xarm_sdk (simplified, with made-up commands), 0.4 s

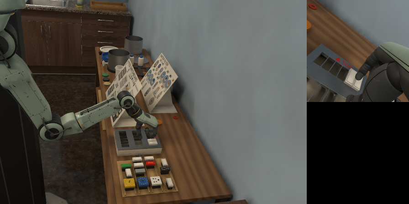R 207 584 87, 0 1 -100, 39 92 1, 22, tips 20 27 149, 20 84 150, 8 52 89, -13 48 79. Base. Camera 1085 -117 927, -67 55 -49, 58 81 12
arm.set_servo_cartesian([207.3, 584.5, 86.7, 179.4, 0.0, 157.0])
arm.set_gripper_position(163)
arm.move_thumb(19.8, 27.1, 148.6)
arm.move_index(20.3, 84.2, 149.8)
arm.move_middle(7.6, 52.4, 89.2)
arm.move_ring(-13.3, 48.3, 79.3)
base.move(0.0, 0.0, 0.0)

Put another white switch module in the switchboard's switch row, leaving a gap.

arm.set_servo_cartesian([278.0, 586.7, 97.3, 179.0, 0.1, 157.6])
arm.set_gripper_position(123)
arm.move_thumb(19.8, 31.9, 148.4)
arm.move_index(20.3, 79.9, 149.6)
arm.move_middle(7.6, 52.5, 90.2)
arm.move_ring(-13.3, 48.3, 80.3)
